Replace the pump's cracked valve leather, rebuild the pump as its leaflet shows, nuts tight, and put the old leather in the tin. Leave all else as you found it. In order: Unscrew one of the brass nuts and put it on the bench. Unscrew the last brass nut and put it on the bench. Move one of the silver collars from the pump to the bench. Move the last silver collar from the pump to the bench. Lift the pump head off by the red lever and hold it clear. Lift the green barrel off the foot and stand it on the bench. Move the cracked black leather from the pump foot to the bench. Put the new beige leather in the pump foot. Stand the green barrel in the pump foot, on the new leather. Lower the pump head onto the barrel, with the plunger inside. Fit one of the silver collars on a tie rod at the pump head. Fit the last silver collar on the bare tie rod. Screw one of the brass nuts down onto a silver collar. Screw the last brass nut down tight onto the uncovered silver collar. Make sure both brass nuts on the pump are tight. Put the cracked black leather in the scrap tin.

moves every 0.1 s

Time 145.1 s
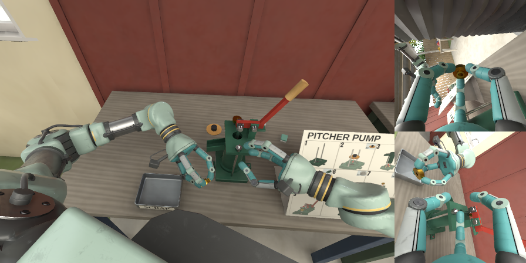C548 R531605321422520560547456576044t500470646i526515647m474515646e632579242 L503624314561534429445583492024t500520646i517491646m482490646e408600320 E526548

R474503492487492518500 L491474510486482488500
R475504492488493518500 L492475511487482489500
R476502492489493517500 L491476511489482489500
R478503492489494516500 L492477511491483490500
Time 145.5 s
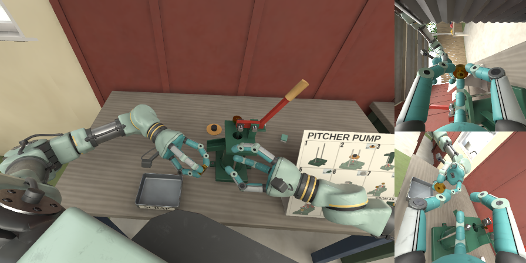C548 R524606318415512551547476585044t500470646i526515647m474515646e628586245 L501617318577518438458586472024t500520646i517491646m482490646e399601312 E526548

R480501493490494514500 L492479510492484491500
R482502493491495513500 L492480509493486492500i495502499m509506496
R484501494492495512500 L492482508494487492500
R487501495493496511500 L494484507496489493500
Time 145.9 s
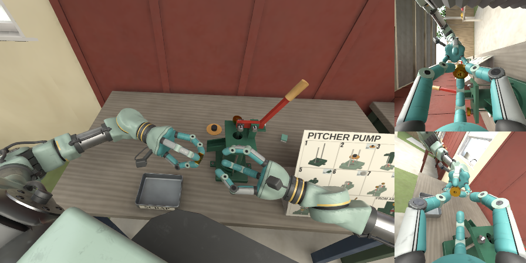C548 R516607316410503544544495590044t500470646i526515647m474515646e625591248 L498609323588503453474587457024t500520646i517491646m482490646e393600306 E526548

R491500496495497507500 L496489504497492496500
hold
hold
hold
hold
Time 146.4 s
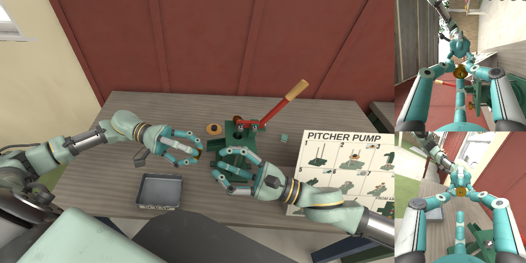C548 R515607315409500542542500591044t500470646i526515647m474515646e623593249 L497607324591500458479586454024t500520646i517491646m482490646e390600303 E526548

hold
R501499498 L501499498
R502499498 L502499497
hold
L502498497i495503498m509505496
hold
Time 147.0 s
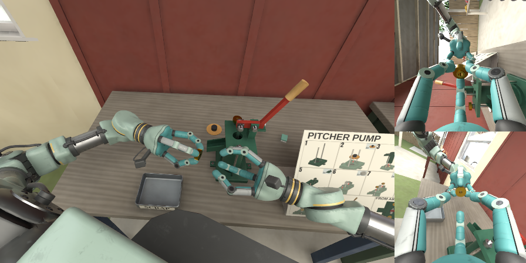C548 R515607315409500542542500591044t500470646i526515647m474515646e623593248 L498607324591500458479586454024t500520646i517491646m482490646e391600303 E526548

hold
hold
R491499503t500501500m501500500
R482499508
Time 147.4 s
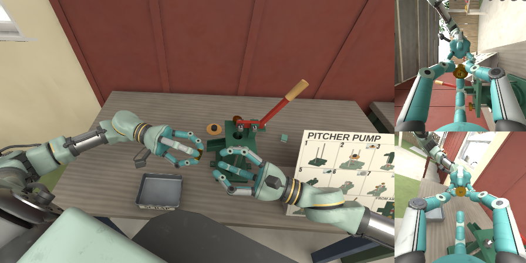C548 R515607316409500542542500591044t500470646i526515647m474515646e623593249 L498607324591500458479586454024t500520646i517491646m482490646e391600303 E526548

R475500512
R476500512 L500499499
R481500509t500503499i495497498m504497498
R486498505501500500500t500500501i500499500m500499500
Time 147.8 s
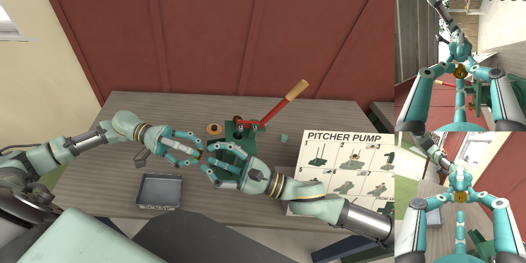C548 R507607320409500542542500591041t500472646i525515646m475515646e617596255 L498607324591500458479586454024t500520646i517491646m482490646e391600303 E526548

R491498503t500504499i495497498m505497498
R492498502t500507498i491495497m509495497
R492499503t500499500i501501501m499501501
R492499502t500497501
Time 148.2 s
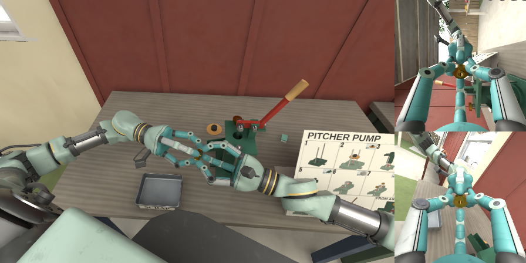C548 R503607321409500542542499591028t500477645i519511644m482511644e615598257 L498607324591500458479586454024t500520646i517491646m482490646e391600303 E526548

R494499502
hold
R500499499
Rt500504500i496498500m503498500
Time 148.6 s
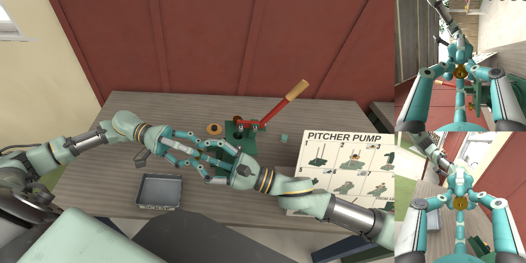C548 R502607322409500542542499591040t500473647i524514647m476514647e613598258 L498607324591500458479586454024t500520646i517491646m482490646e391600303 E526548

Rt500505500i495497500m504498500
Rt500505500m504498500 Lt501496499i494502497m509506496
Rt500505500i495497500m504497500
Rt500505500i495497500m504497500
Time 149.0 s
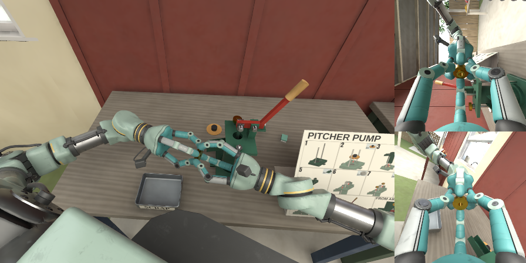C548 R502607322409500542542499591029t500478647i519511647m480512647e613598258 L498607324591500458479586454024t500521646i517491646m482490646e391600303 E526548

Rt500505500i495497500m504497500
Rt500501499i498499499m501500499
Rt500505498i493496496m506497497
Rt500509495i488493493m511494494
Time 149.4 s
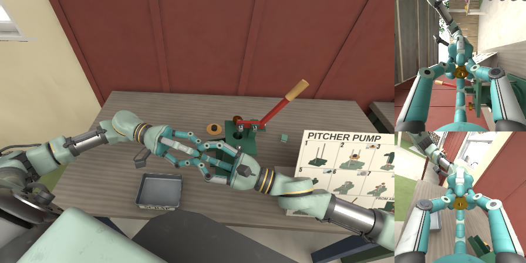C548 R502607322409500542542499591025t500480647i517510647m482511646e613598258 L498607324591500458479586454024t500521646i517491646m482491646e391600303 E526548

Rt500511495i486491492m514492493
hold
Lt501494498i495501498m508505496
hold
Rm512492494
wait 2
Lt500497499i498501499m504503498
Lt500500499i500501500m501500500
Lt500502500i501499500m499499500
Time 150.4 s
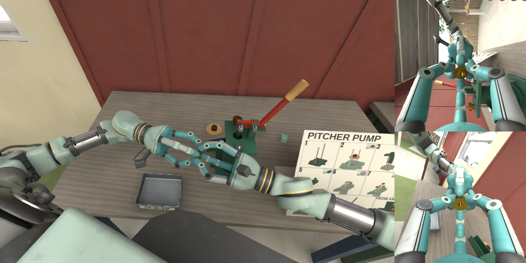C548 R502607322409500542542499591024t500481646i517510646m483510646e613598258 L498607324591500458479586454025t500521647i517491646m481490646e391600303 E526548

Lt500503500i502498500m498499500
Lt500504500i503497500m497498500
Lt500507500i507496500m494496500
Li506496500
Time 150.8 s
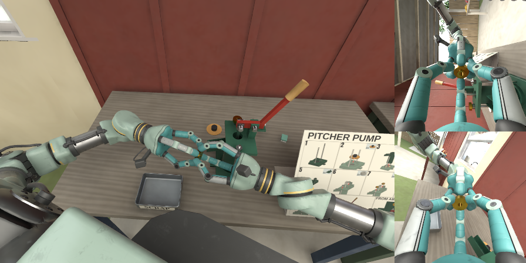C548 R502607322409500542542499591024t500481646i516510646m482510646e613598258 L498607324591500458479586454033t500526647i521489646m478488646e391600303 E526548

Li505497500m496497500
Li503498501
hold
L496499500m500499500
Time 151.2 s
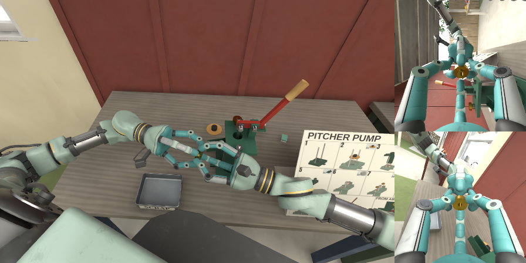C548 R502607322409500542542499591024t500481646i516510646m482510646e613598258 L498607324591500458479586454043t500530647i526486647m474486646e391600303 E526548

L489499504
Rt500511495i488491494 L481499508
L476498510
L476498510
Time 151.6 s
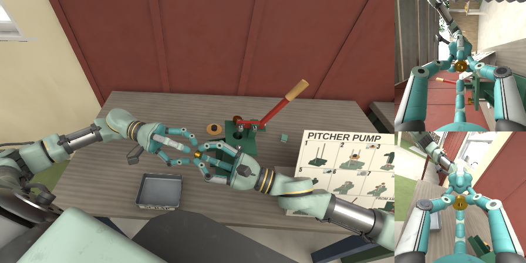C548 R502607322409500542542499591024t500481646i516510646m482510646e613598258 L492607327591500458479586454043t500530647i526485647m474485646e389598302 E526548

L479498508
L486498506
L493498502
hold
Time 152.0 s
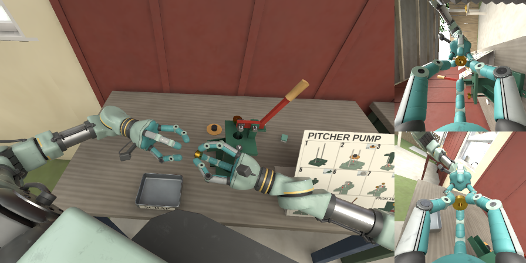C548 R502607322409500542542499591024t500481646i516510646m482510646e614598258 L487607329591500458479586454043t500530647i526485647m474485646e387595302 E526548

hold
R499501500498501499500 L501500501504502500500i499500500
R498504502495502497500 L503500503507504500500t500496499i494503498m504503499
R496507504493503495500 L504501506511507501500t500498500i498501500m501501500
R496509505492503493500 L506501507513508501500t500497499i496502499m504502499
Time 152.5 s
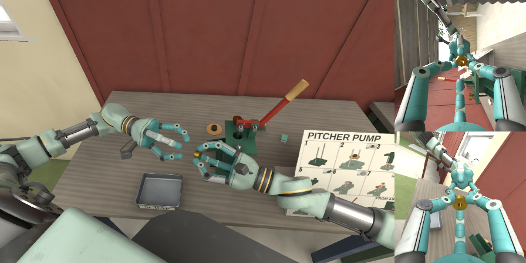C548 R501609323410504544544502590024t500481646i516510646m482510646e613597260 L487608330589503455477589461038t500527646i523487646m476486646e389595305 E526548

R496510506491503492500 L506502508515509502500t500501501i501499501m500500501
R496511506490502491500 L506502509516509502500
R495513506490502489500e496473524 L506502510517510502500
R495514505489502488500i489490493m512491494e494468527 L507502511518511502500
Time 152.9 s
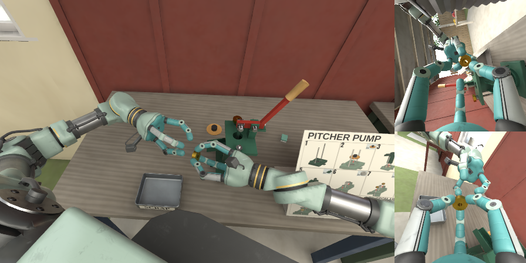C548 R500614326412518545547508588024t500481646i516510646m482510646e612592265 L489609333584514447472594480039t500528647i523486647m476486647e394595311 E526548

R495515505489502486500 L507502512520512503500
R495515505488502485500 L507501513521513504500
R496515505488502484500 L507501514522514504500
R496516504488502483500 L507501515522515504500
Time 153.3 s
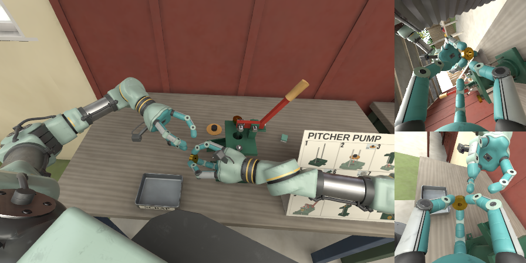C548 R498620328418539543550511586023t500480646i517509646m482510646e608579275 L491611338574530440467594507039t500528647i524486647m476486647e401593319 E526548

R496516503488501482500 L506501516523515505500
R497517503488500481500e469448534 L505501517524515506500
R497516502488500480500e463446533 L505501518525515507500
R498516501488500479500e459448530 L505501519525516507500
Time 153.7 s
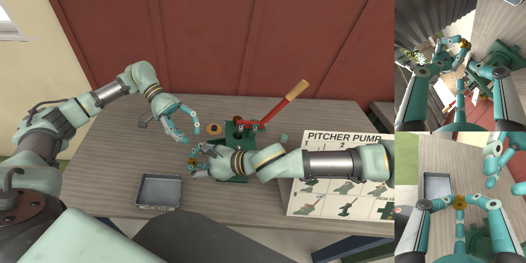C548 R497627329429561536553512584023t500480646i517509646m482509646e599563285 L492612344561551439466586538039t500528647i524486647m476486647e409587328 E526548

R498515500489500479500e450443529 L505499520525515508500
R500515500489499478500e446444525 L504499520525515508500
R500513500489499478500e443449521 L503497520525515509500
R501513500489499479500e445462516 L502498521524515510500
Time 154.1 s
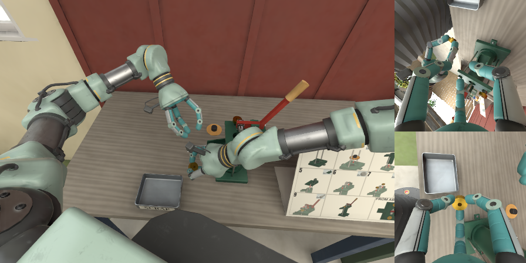C548 R497633329445578528555509583023t500480646i517509646m482509646e583546294 L493613351547570446468570564039t500528647i524486647m476486647e415579334 E526548

R501512499490499479500e452476512 L502496521524514510500
R501511499491499480500e461491509 L501496522523513511500
R501510497491499481500e468505508 L501495521523512511500
R501509497491499482500e473513507 L501494521522511511500
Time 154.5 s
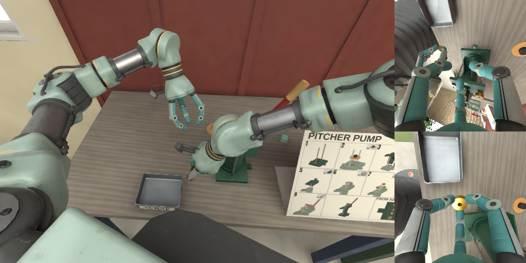C548 R498638330468593517556504583023t500480646i517509646m482509646e568540297 L493613360527589464474543587039t500528647i524486647m476486647e421570339 E526548

R501507497491499483500e477517506 L500493520521510511500
R501506497492499484500e479519505 L500493519519509511500
R501505497493499485500e480518504 L499492518518508511500
R501505497494499487500e480520504 L499492517516507510500
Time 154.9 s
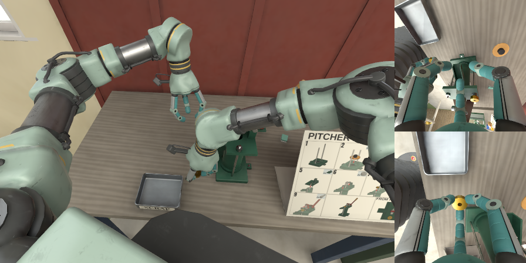C548 R499641329487599507556502583023t500480646i517509646m483509646e561545299 L492612368511598484480518596039t500528647i524486647m476486647e425563341 E526548

R501504498495499488500e480517503 L499492515515506509500
R501505498495499490500e482516502 L499493512513505508500
R501512498e489523502 L499495507509504506500
R500520498i489491495m511492495e498532500
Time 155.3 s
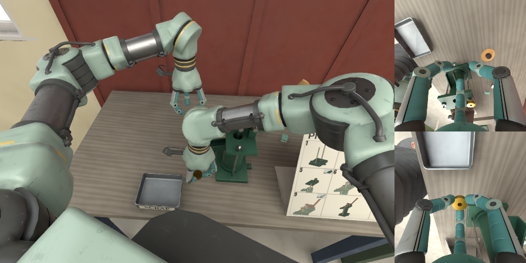C548 R499643329499600501555500584023t500480646i517509646m483509646e555550300 L491609374501600499486501599039t500528647i524486647m476486647e428559343 E526548

R501528498500500499500e502541499
R502532499e503546497
R501533499e502547495
R500533499e499547494
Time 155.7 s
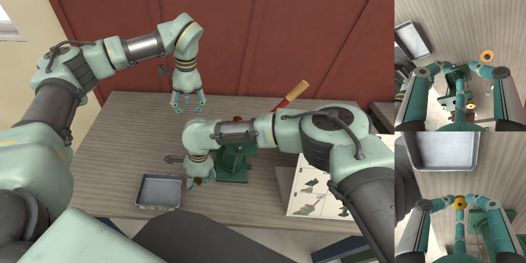C548 R500654328500600500555500584024t500480646i517509647m482510646e556564299 L491610374500600500487500599039t500528647i524486647m476486647e428559343 E526548

R500529498
R500525498
R501518498
R500512499t500509496i492493495m508493495e497518496
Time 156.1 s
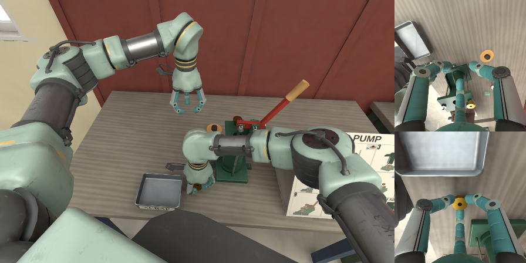C548 R500664328500600500555500584024t500480646i517509647m482510646e555574297 L491610374500600500487500599039t500528647i524486647m476486647e428558343 E526548

R501505499t500503499i497498499m503498499
Rt500499500i501500500m499500500
R501500498t500498500i502501500m498501500
Rt500497500i503502500m497502500
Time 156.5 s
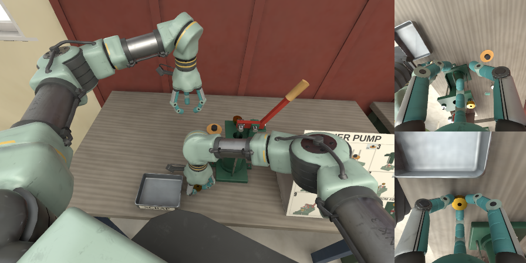C548 R500665329500600501555500584027t500478647i518510647m481510646e556577297 L491610374500600500487500599039t500528647i524486647m476486647e428558343 E526548

Rt500496500i504502500m496502500
Rt500494500i506504500m496503500
Rt500496500i505503500 L501498498
Ri503502500m498502500
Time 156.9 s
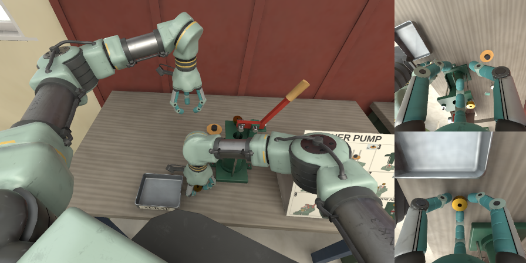C548 R500666328500600500555500584038t500472647i523513647m477513646e556577297 L491610374500600500487500599039t500528647i524486647m476486647e428558343 E526548

hold
hold
hold
R501489499t500498500i502501500m498501500
R500480499
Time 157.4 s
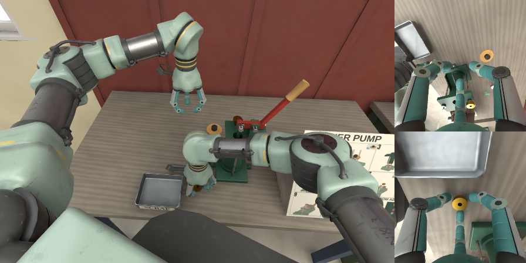C548 R500664328500600500555500584042t500471647i525514647m475514646e556577297 L491610374500600500487500599039t500528647i524486647m476486647e428558343 E526548

R500473499
R501474498t500498500i501501500m498501500
R502474495501499501500i501501500
R503473494502498503500m499501500
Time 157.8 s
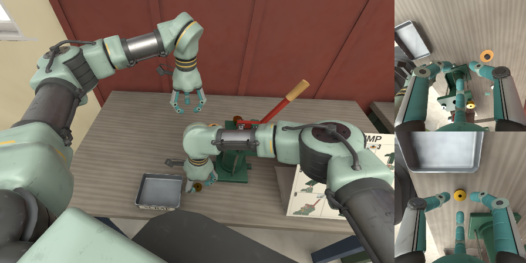C548 R500656328500600501554499584046t500469647i526515647m473515647e558570298 L491610374500600500487500599039t500528647i524486647m476486647e428558343 E526548

R504471492504497504500
R504471492504497505500
R505471491505497505500
R506471492505497505500
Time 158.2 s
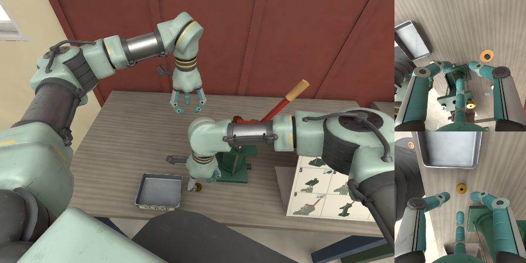C548 R501646326494600506551498586046t500469647i527515647m473515647e565563298 L491610374500600500487500599039t500528647i524486647m476486647e428558343 E526548

R507470492507496506500
R509470493507496506500
R510471493508495506500
R511471494508496506500
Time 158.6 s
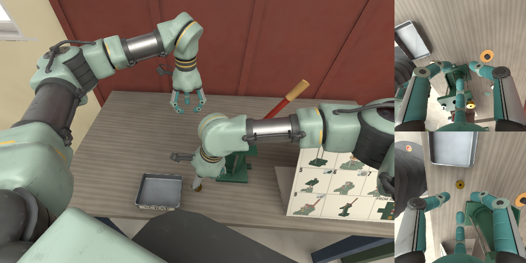C548 R503636324486598514547494588046t500469647i527515647m473515647e574557297 L491610374500600500487500599039t500528647i524486647m476486647e428558343 E526548

R512472494510496506500
R513472495510496506500
R514473495511495506500
R515473496512496505500
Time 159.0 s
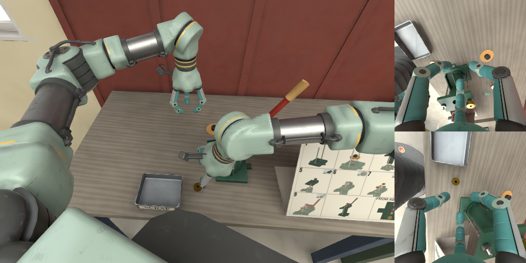C548 R508627323478594525543486589046t500469647i527515647m473515647e585553293 L491610374500600500487500599039t500528647i524486647m476486647e428558343 E526548

R517473497513496505500
R517474497514496504500
R519476498514496504500
R520476498515497503500
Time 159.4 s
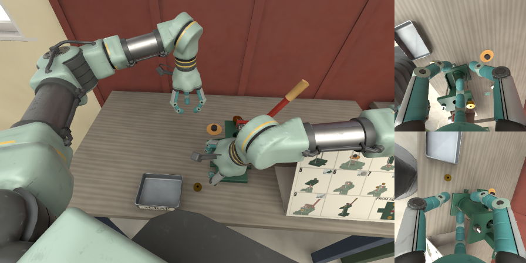C548 R513619324472588539540474588046t500469647i527516647m473516647e595551288 L491610374500600500487500599039t500528647i524486647m476486647e428558343 E526548

R521477499516497503500
R522478499517497502500
R523479499517497501500
R524480500518497500500
